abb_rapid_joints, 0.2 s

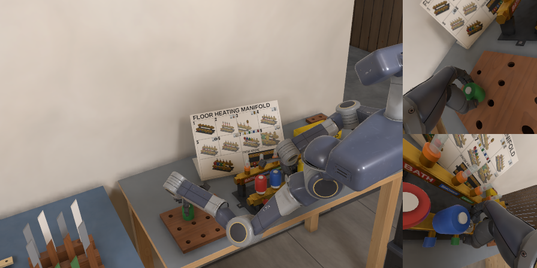R joints 1 75 -100 81 46 -105 104, 470 -28 80, -13 -25 -96, 88 -47 0, 41, tips 14 19 124, 24 74 125, 6 75 125, -10 40 64, -21 39 57. L joints 50 50 -41 54 60 -72 -56, 585 393 44, 0 0 -100, -82 57 0, 38, tips 15 -20 124, 24 -74 125, 6 -73 125, -10 -40 61, -21 -40 55. Torso joints 635. Base. Camera -565 955 1129, 75 -42 -51, -53 -85 -7
T_ROB_R: MoveAbsJ [0.8,74.6,-99.6,81.0,45.8,-104.9,104.5], vmax, fine, tool0;
T_ROB_R: g_MoveTo 40.8;
T_ROB_R: Set_thumb [14.1,18.6,124.2];
T_ROB_R: Set_index [23.9,74.2,125.4];
T_ROB_R: Set_middle [6.3,74.5,125.5];
T_ROB_R: Set_ring [-9.5,40.4,63.8];
T_ROB_R: Set_little [-21.2,38.9,57.1];
T_ROB_L: MoveAbsJ [50.0,49.9,-41.3,53.6,60.3,-72.4,-56.2], vmax, fine, tool0;
T_ROB_L: g_MoveTo 38.2;
T_ROB_L: Set_thumb [15.2,-20.1,124.2];
T_ROB_L: Set_index [24.4,-73.7,125.2];
T_ROB_L: Set_middle [5.5,-73.0,124.8];
T_ROB_L: Set_ring [-9.8,-40.2,61.1];
T_ROB_L: Set_little [-20.7,-40.1,54.8];
Set_torso [634.6];
Set_base [0.0,0.0,0.0];

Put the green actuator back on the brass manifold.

T_ROB_R: MoveAbsJ [1.1,79.4,-98.9,83.4,50.3,-106.7,104.5], vmax, fine, tool0;
T_ROB_R: g_MoveTo 39.8;
T_ROB_R: Set_thumb [14.9,19.5,124.2];
T_ROB_R: Set_index [23.9,74.1,125.4];
T_ROB_R: Set_middle [6.3,74.3,125.5];
T_ROB_R: Set_ring [-9.5,40.4,65.5];
T_ROB_R: Set_little [-20.9,38.9,58.8];
T_ROB_L: MoveAbsJ [50.7,51.0,-41.8,56.4,60.5,-74.5,-53.6], vmax, fine, tool0;
T_ROB_L: g_MoveTo 23.6;
T_ROB_L: Set_thumb [19.2,-58.4,110.8];
T_ROB_L: Set_index [22.0,-53.6,120.1];
T_ROB_L: Set_middle [5.3,-53.9,117.9];
T_ROB_L: Set_ring [-9.9,-40.7,58.4];
T_ROB_L: Set_little [-20.8,-39.8,53.5];
Set_torso [633.6];
Set_base [-0.1,-0.1,0.0];
